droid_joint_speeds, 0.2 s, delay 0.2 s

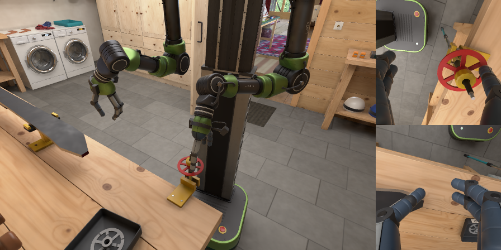R joints 9 -13 127 -38 -97 -119, 367 -334 196, 0 0 -100, -16 99 0, 39, tips 0 -29 146, 12 28 147, -12 28 146. L joints -42 -16 117 -27 -71 -135, 356 40 121, 0 0 -100, 100 2 0, 126, tips 0 73 146, 12 -71 147, -12 -71 147. Torso joints 827. Base. Camera 878 223 612, -76 -34 -56, -41 91 0

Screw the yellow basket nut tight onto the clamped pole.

[0.00, 0.00, 0.00, 0.00, 0.00, 0.00, 0.69, 0.000, 0.000, 0.000, 0.000, 0.000, 0.000, 0.000, 0.000, 0.000, -0.01, 0.24, -0.21, -0.26, -0.34, 0.50, 0.29, 0.000, -0.042, 0.001, 0.000, 0.046, 0.000, 0.000, 0.041, 0.003, 0.000, 0.000, 0.000, 0.00]
